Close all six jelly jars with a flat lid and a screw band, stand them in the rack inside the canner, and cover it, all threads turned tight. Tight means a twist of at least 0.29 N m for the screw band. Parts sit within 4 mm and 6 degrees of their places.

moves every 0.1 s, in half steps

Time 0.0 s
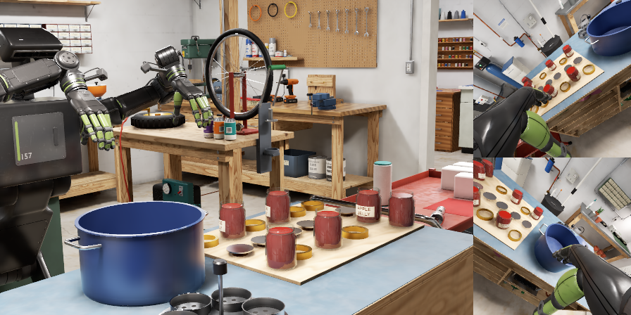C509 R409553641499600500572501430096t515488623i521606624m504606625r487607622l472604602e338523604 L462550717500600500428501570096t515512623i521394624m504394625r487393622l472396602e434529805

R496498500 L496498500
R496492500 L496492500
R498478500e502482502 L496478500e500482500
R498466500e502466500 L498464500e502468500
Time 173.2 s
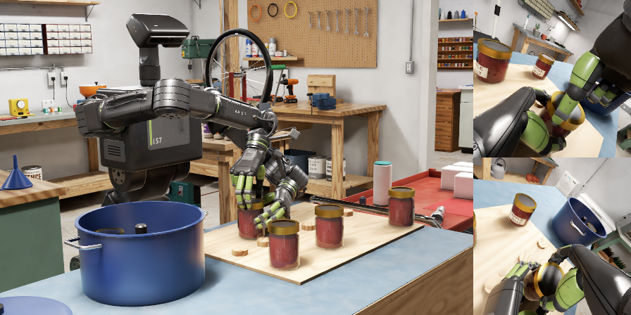C509 R508595646501600499451500413062t515508625i524583626m508587625r489543556l478542551e459525631 L508607646417543465462500592065t514492624i524413626m507412625r490457556l478458551e530597761

Rt505514499i498494500m498491499 L500502500t504474497i498513499m499514498
R494498502500500502500t492501500i501500500m500499500 Lt501495500i500502500m500502500
R494498502500486502500t491496499i501503500m501502500 L500502498t500501500i500498500m500498500
R494498502500476500500t492494500i501504500m501504500 L500502500502496500500t499503500i500496500m500496500
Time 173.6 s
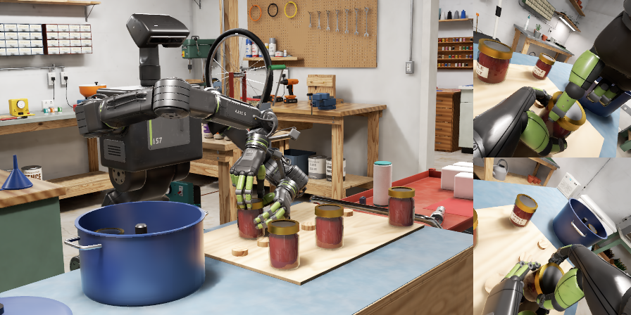C509 R508595646500600499455499411064t516507625i525585626m507589625r489543556l478542551e458524630 L508608646417543464460501592068t515495624i525412626m508412625r490457556l478458551e530597761

R496498502500482500500t495491500i500511500m501507500r500499501l500499501 Lt499509499i500491500m500491500r500501501l500501501
Rt500487500i499515500m499513500r500499502 Lt500518499i499484499m499481500r500501502
Rt502491500m499508500r500498506l501498505 Lt500513499i499488499m499486499r500502506l501502505
Rt503496500i499505500r500499504l501499503 Lt501506500i499495500m499495500r500501504l501501504
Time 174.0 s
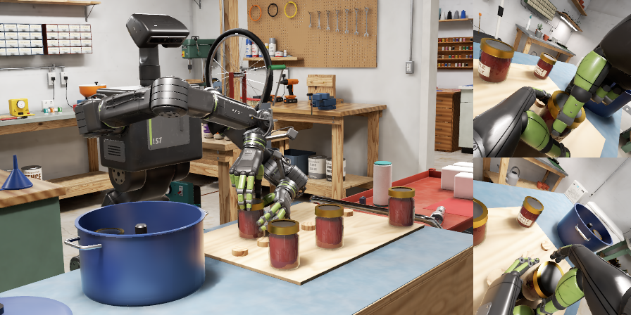C509 R508595646500600499462499407091t512494625i525601626m507600626r490542558l478541552e458524630 L508608646418543463459500591096t515510624i524397625m507395626r490458558l478460552e530597762

R496498500i499499500m499499500l501498506 Lt500498501r500503504l501502504
Rt502501500r501498503 L496498498m500503500r500501505l500501505
R494498498t501510500i500489500m499489500r500499505l500499504 L500496500t500501500i500499500m500499500
R490498499502500500500i500489500m500488500 L508494505
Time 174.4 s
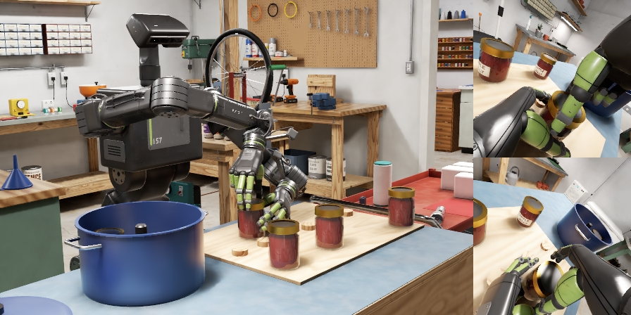C509 R507596646500600499462499407086t515496625i524597626m506598626r490539563l478539558e457524630 L509608646418543463459500591096t515509624i524397625m507397625r490460565l478461559e530597762

R490498499t500510500i500490500m500489500 L523490512
Rt500509500i500491500m500488500l501500501 L538486519500498500500r500500501
R496498500t500510500i500490500m500495500 L555484532500494500500
Rt500502500i500501500m500499500 L572486547500488500500
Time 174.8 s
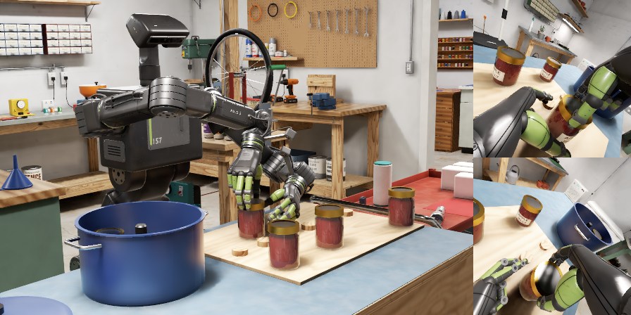C509 R506596646500600500462500407066t515505625i524586626m506586626r490540566l479539560e457524629 L517606651419543461457500590096t515510624i524397625m507396626r490460566l478461560e532595766

Rt501513500i499497500m500495499r500501498l500501498 L583486558500484500500
Rt501523499i499492500m500490498r500500497l501500497 L591488565500480500500
R496496500t501525498i499489500m500487498 L595490569500478498500
R496488498t501525497i499487499m500486497r500500497l501500497 L600490573500476500500
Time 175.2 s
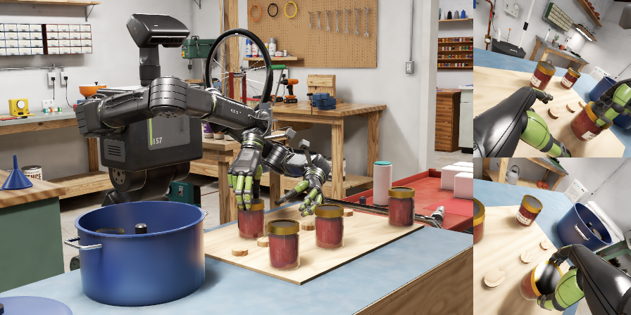C509 R506595646500600500462500407064t515507625i524587626m506587626r490540563l479539557e457524629 L538603665425544450444500583096t515511623i524397625m507396626r490460566l478461560e533590780

R491476491500496500500r500500497 L598490571500476500500
R481460481500488500500m500486497l500500498 L598490571500476500500e500472550
R465446466500480500500r500500497l500500498 L598490573500476500500e499472544
R450432450500470500500 L598488573500476498500e497476536
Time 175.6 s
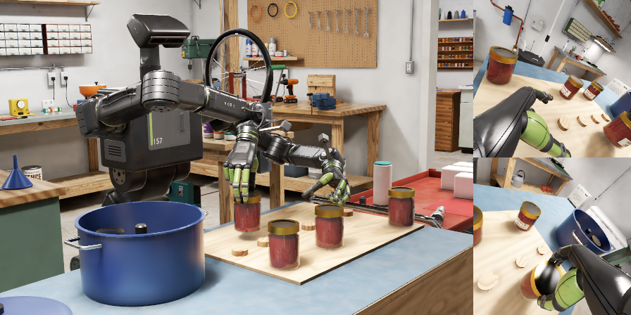C509 R503588642500600500470500405064t515507625i524586626m506586625r490540560l479539555e450519624 L561602681436543437430500571096t515511623i524397625m507396626r490460566l478461560e532584792

R441424436500462500500r500501497l500501498e401428457 L597490567500476498500e500482522
R432424427500456500500e378430457 L598492557500476500500
R428424423500454500500e362456454 L599492539500476500500
R428424423500454500500r500501498l500501498e355480459 L599492513500476500500
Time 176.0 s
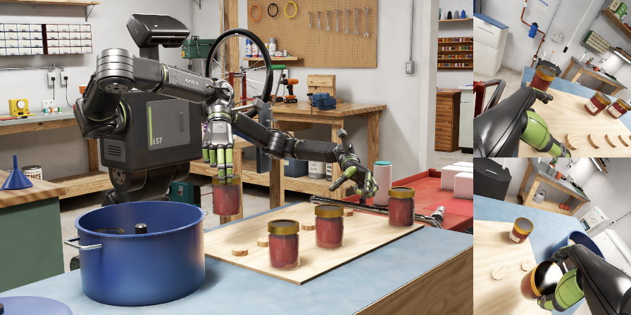C509 R489573626500600501502501400064t515507625i524586626m506586625r490541558l478540553e424506613 L584600693449544426418501557096t515511623i524397625m507396626r490460566l478461560e533581794

R428426423500454502500e351496469 L601496484502476500500
R428424423498452502500e350518475 L605496462502474500500
R428432421498452500500r500502499l500501499 L595496453500476498500
R424444417500452500500 L581496456500480498500
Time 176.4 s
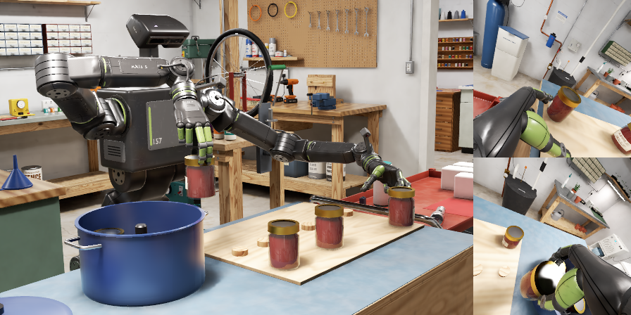C509 R474557609500600500538500407064t515507625i524586626m506586625r490542556l478541551e391509607 L608600687463543418409500541096t515511623i524397625m507396626r490460566l478461560e540581779

R420464416500452500500 L558496466502486498500
R417480414500452500500 L534496477502490498500
R415496412498452502500 L515496489
R415506412498452500500 L504498496500498500500
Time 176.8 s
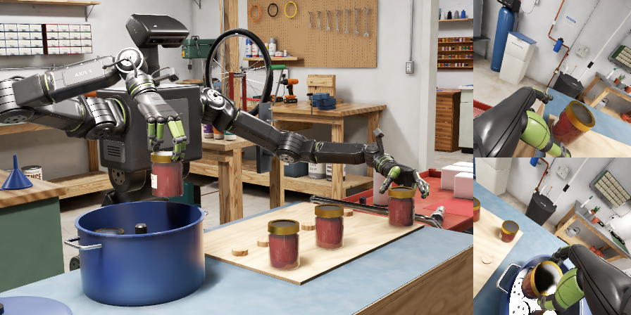C509 R457553589500600501568501427064t515507625i524586626m506586625r490543556l478542550e365524610 L617599682469544416406501535096t515511623i524397625m507396626r490460566l478461560e543579768

R415510410500452500500
R415510408500452500500
R422508416498456500500
R433506429496462500500e492506505
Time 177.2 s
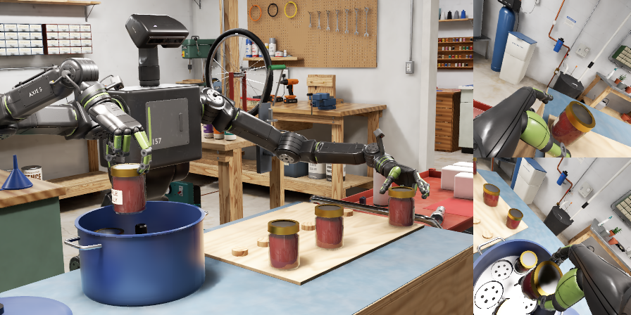C509 R439556569500600501589500455064t515507625i524586626m506586625r490543556l478542550e355533614 L617600681469544416406500534096t515511623i524397625m507396626r490460566l478461560e543580768

R450504448498470500500e504496498
R468500468498480500500e506492498
R483498485498488502500e506492498 L500498504
Re504498498
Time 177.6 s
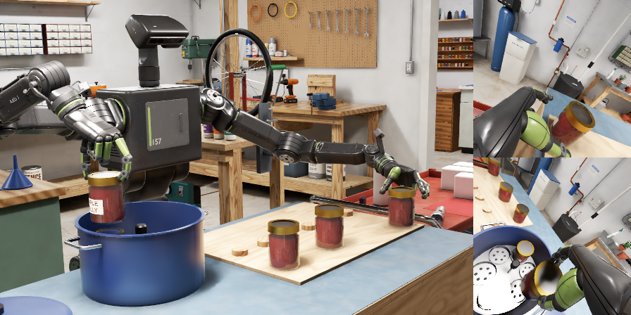C509 R430558560500600501595500470064t515507625i524586626m506586625r490543556l478542550e355533614 L617600681469544416406500534096t515511623i524397625m507396626r490460566l478461560e543580768

hold
hold
hold
hold
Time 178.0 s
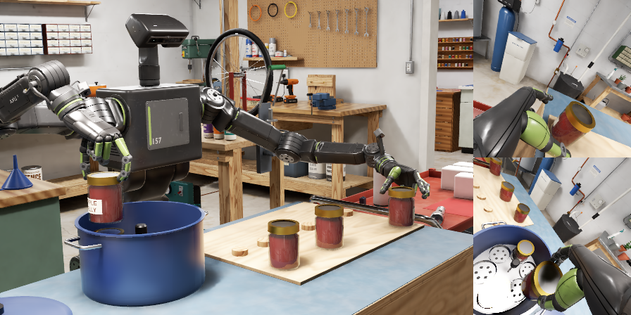C509 R431558560500600500596500470064t515507625i524586626m506586625r490543556l478542550e355533614 L617600681469544416406500534096t515511623i524397625m507396626r490460566l478461560e543579768

hold
R500492506
hold
hold
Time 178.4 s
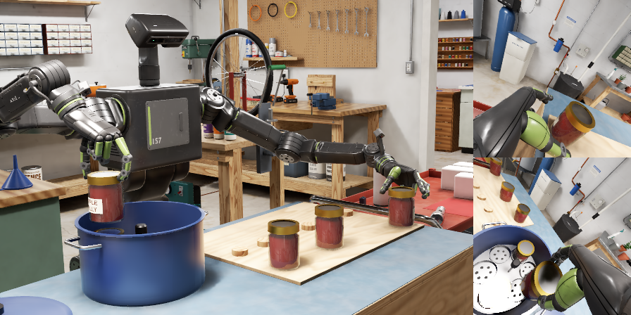C509 R431557560500600500596501470064t515507625i524586626m507586625r490543556l478542550e355533614 L617600681469544416406500534096t515511623i524397625m507396626r490460566l478461560e543579768

hold
hold
hold
R500504502 L498500498
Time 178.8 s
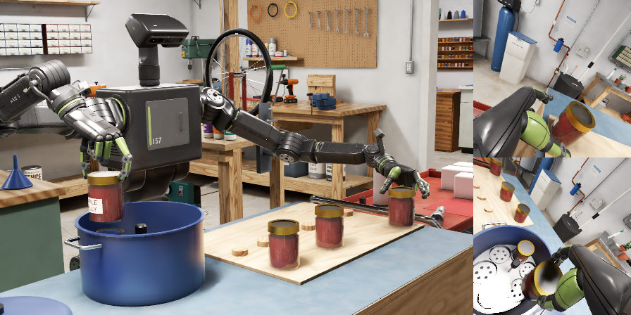C509 R431557560500600500596501470064t515507625i524586626m507586625r490543556l478542550e355533614 L617600681469544416406500534096t515511623i524397625m507396626r490460566l478461560e543579768

R500516502 L495504490
R500536502 L493508480
R500554502498500498500 L490512473
R500574502 L488516467
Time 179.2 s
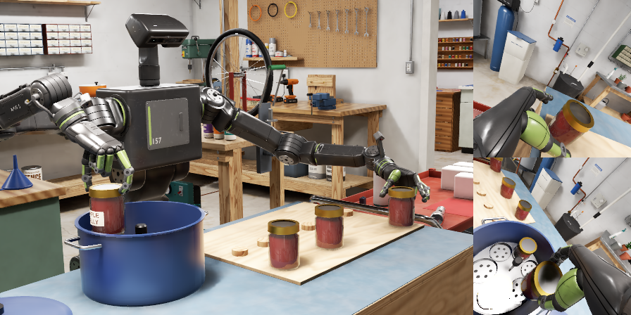C509 R431566560500600500596500470064t515507625i524586626m507586625r490543556l478542550e354535614 L616602677469544416406500534096t515511623i524397625m507396626r490460566l478461560e543580765

R500584502 L485516465
R498580502 L488516467
R500570504 L488514471
R500556504 L488512479
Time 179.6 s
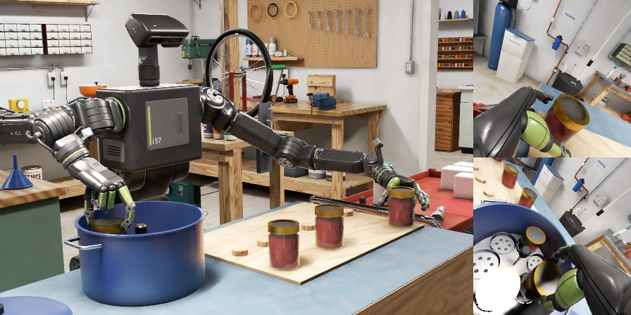C509 R431585560500600500596500470064t515507625i524586626m507586625r490543556l478542550e352539616 L613606669469544416406500535096t515511623i524397625m507396626r490460566l478461560e542582760

R498542502 L493508486
R500530504 L495506490
R500520504 L498500496
R500510504
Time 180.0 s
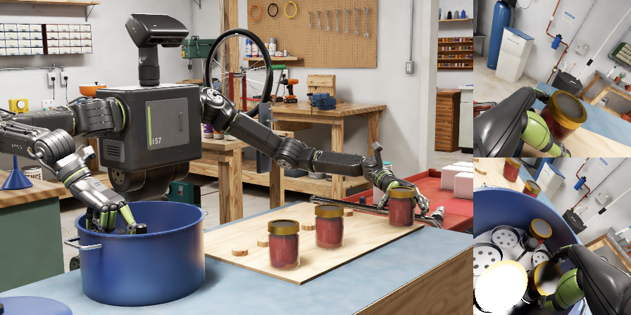C509 R431593560500600500596500470064t515507625i524586626m507586625r490543556l478542550e352540616 L612607666469544416406500534096t515511623i524397625m507396626r490460566l478461560e542583758

R500504502 L498498504
hold
hold
Rt503525497m499487498
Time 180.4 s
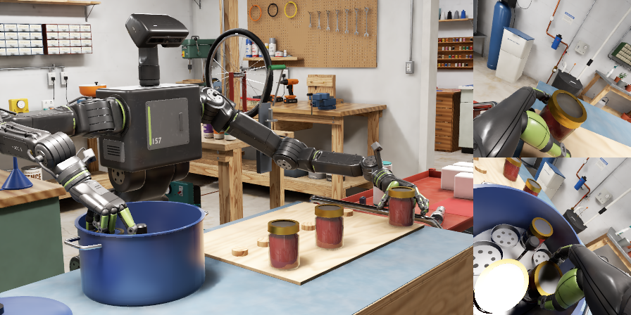C509 R431594560500600500595500470064t515507625i524586626m507586625r490543556l478542550e352540615 L612608666469544416406500534096t515511623i524397625m507396626r490460566l478461560e542583758

L500498502
R500498504t502519499i499491500m500490499
Rt500506500i500497500m500497500
R498498504500498500500t499499500i500501500m501501500
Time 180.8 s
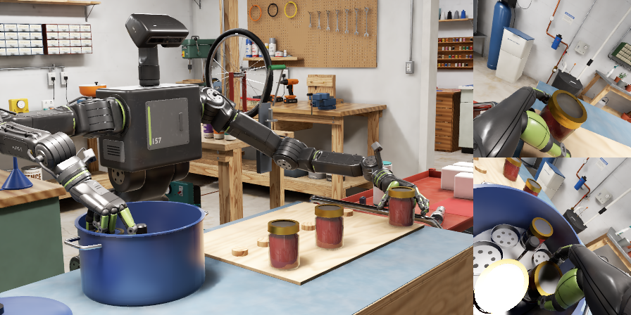C509 R431594560500600500596500471065t515506625i524587626m506586625r490543556l478542550e352540615 L612608666469544416406500534096t515511623i524397625m507396626r490460566l478461560e542583758

Rt499497500i500503500m500503500
Rt500496500i500505500m500505500
Rm500504500
Rt500498500m500504500r500499501l500499501
Rr500499502l501497503
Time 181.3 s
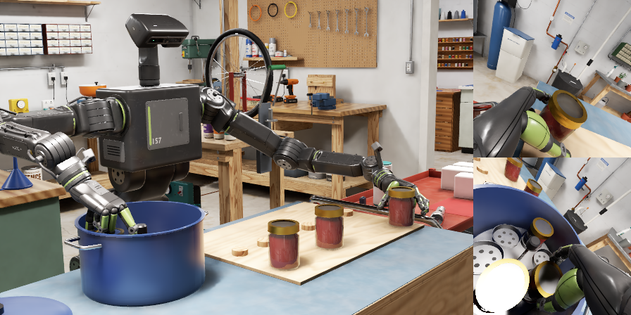C509 R431595560500600500596500471074t515502625i524592626m506591625r490543556l478542551e352540615 L612608666469544416406500534096t515511623i524397625m507396626r490460566l478461560e542583758

Rt500499500i500501500r500498506l500499504
R500498502r500499504l501498504 Lt500491501i500505500m500505500
Rr500497505l501499505 L498498502500498502500t500485501i500511500m500511500
Rr500498504l501499504 Lm500511500
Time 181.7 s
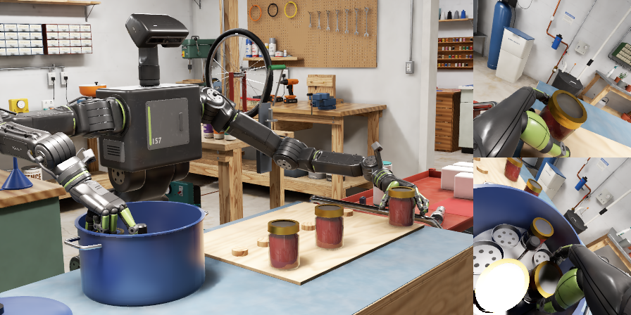C509 R431595560500600500596500471076t515501625i524593626m506593625r490541561l478539555e352540615 L612607666469544416406500534087t515503625i523403627m507400626r490460566l478461560e542583758

Rl500500503 Lt500489500m500511500
R498496502l500500502 Lt500489500i500507499m500512500
R500490502r500501501 Lt500499500i500511500m500512500
R500482502r500501501 Lt500499500i500501500m500503500
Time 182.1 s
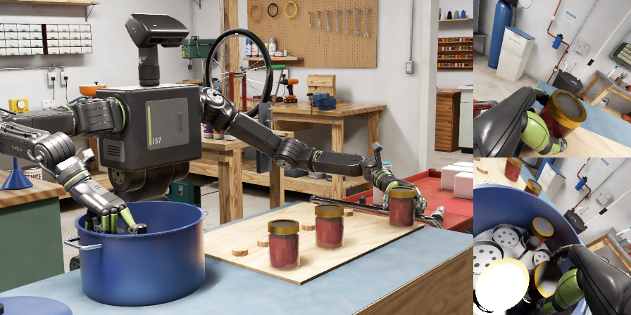C509 R431594560500600500596500471077t515501625i524593626m506593625r490539564l479539559e352540615 L612608666470544416406500534068t515495625i524412625m507412626r490460566l478461560e542583758

R500464502r500501501 Lt501483499i500504500m500506499r500500499l501499499
R500448506500498500500r500501501 L498496502t502464495i499509500m499511498r500500497l501500497
R511440517500490500500 L498492504t503455490i499518499m499517496
R526440532500478500500 L496486502498502500500t503458491i499519499m499519496r500500497l501500497
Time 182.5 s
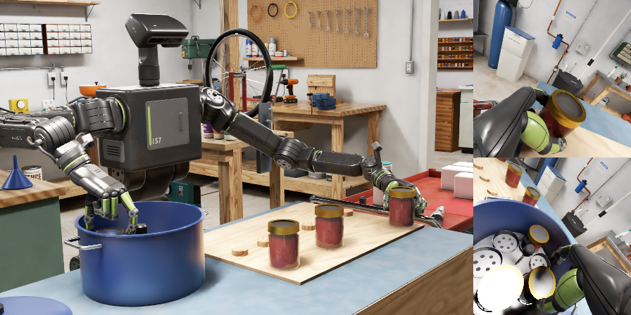C509 R432584561500600500597500474077t515501625i524593626m506593625r491540566l479539559e352539615 L612607666470544416406499534065t514492624i523412626m506411625r490460564l479461557e542583758

R546452551500462500500e525480486 L482480497498510500500t504458490i499522498m500522495r500500497l501500497
R561466570500446500500e538472477 L461476493498520498500r500500497
R574480585500434500500 L433478489500532498500t506459490r500500497l500500498
R581494594500428500500 L410480483500542500500r500500497l500500498
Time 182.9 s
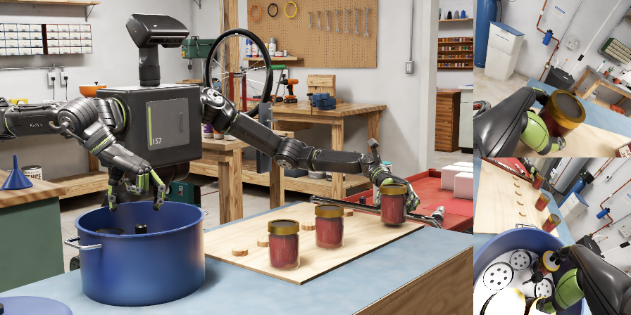C509 R445577575500600500599500513077t515501625i524593626m506593625r491540566l479539559e359534611 L603604664458544421412500547065t513491624i524412626m506411625r490460560l479461554e542583760

R583500598500426500500 L396484478498550500500e499500490
R585500598500426500500 L386488472498554500500r500499498l500499498e501500482
R585500596500426500500 L380490471500556500500e500500472
R585502596500426500500 L378490471500556500500
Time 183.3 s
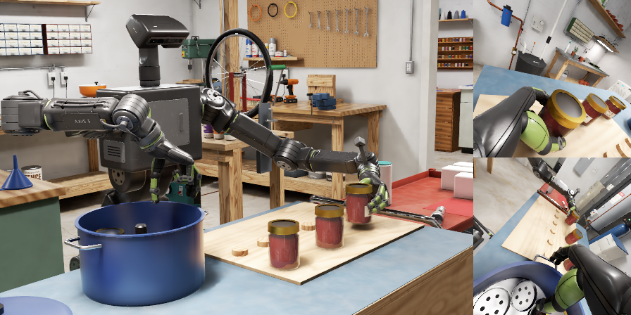C509 R464577596500600499576500564077t515501625i524593626m506593625r491540566l479539559e377530604 L578603659431544443437500577065t514492624i524412626m506411625r491460558l479460552e541584757

R585508598502424502500 L378490473500556502500r499499499l500499499
R583512596502426500500e632490490 L378490473500556502500
R585512596500426500500 L378490471498558500500
R583514594500426500500 L376492471498558500500t506458490r500499499l500499499
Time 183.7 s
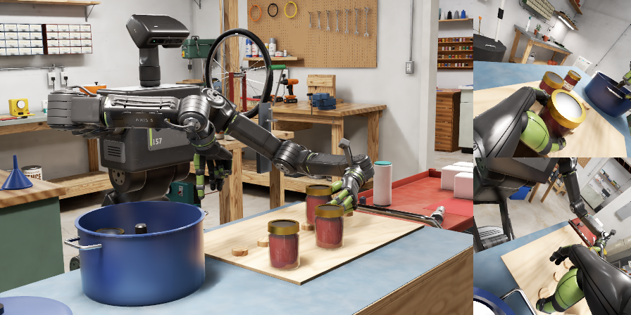C509 R483580618499600500529500596077t515501625i524593626m506593625r491540566l479539559e406528602 L551602653413544477475500597065t514492624i524412626m506411625r490459557l478459551e540585747

R583516598500426500500e653512531 L373490469500556500500
R583516596500428498500e654508549 L375494469500556500500
R575514587500434498500 L382502473500554500500i498522498r500498499
R562512574500444500500 L390510474500550500500
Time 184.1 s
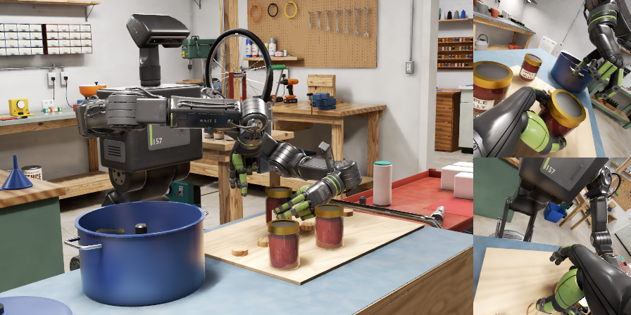C509 R501584638500600500474500597077t515501625i524593626m506593625r491540566l479539559e437530612 L524602648411544516517500599065t515492624i524412626m506411625r490458556l478458551e535583730

R542506553500460500500 L410516481500540500500
R524502532500474498500 L435520487500528500500
R509502515500488498500 L461518493500516500500
L480510495
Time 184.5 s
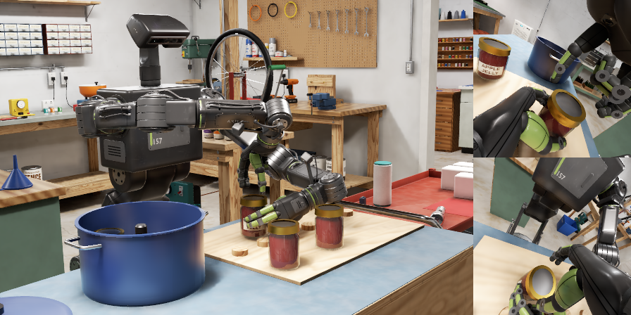C509 R508585646500600500454500589077t515501625i524593626m506593625r491540566l479539559e450533620 L509607645417543536540500592065t515492624i523412626m506411625r490457556l478458550e528582717

L494504500500502498500
L498502502
R498496502
hold
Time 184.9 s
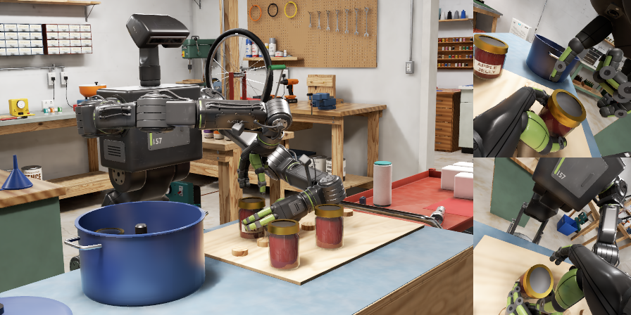C509 R508585646500600500454500589077t515501625i524593626m506593625r491540566l479539559e450533620 L509608645418544537541500591065t515492625i523412626m506412625r490457556l478458550e528582716

hold
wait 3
R496500498 Lt503458490m500521496
hold
hold
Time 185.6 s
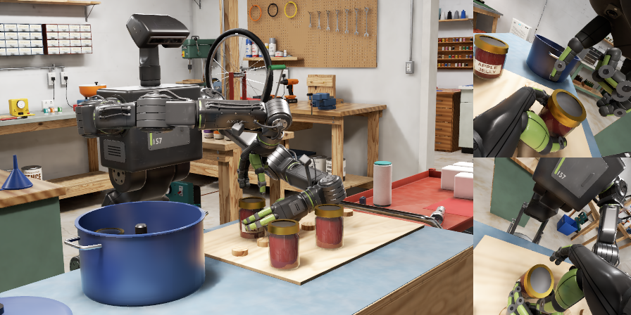C509 R508586646500600500454500589077t515501625i524593626m506593625r491540566l479539559e449533620 L509608645418544536541500591065t516492625i523412626m506412625r490457556l478458550e528582716

hold
R496504500t500495500i500505500m500505500
R494512500e500502500
R492522501m500504500
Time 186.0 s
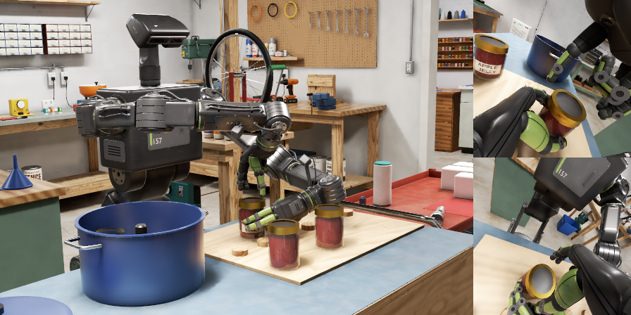C509 R508588646500600500454500589085t515497625i524597626m506597625r491540566l479539559e449533619 L509608645418544536541500591065t515492625i523412626m506412625r490457556l478458550e528582716

R492528499498500500500
R494528500
R494524500
R496514500
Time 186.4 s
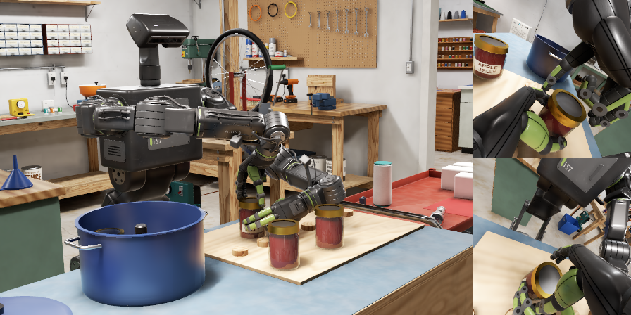C509 R507594645500600499454500589086t515496625i524598626m506597625r491540566l479539559e449536619 L509608645418544536541500591065t515492625i523412626m506412625r490457556l478458550e528582716

R498506500
Lt502458490i499521498
hold
hold
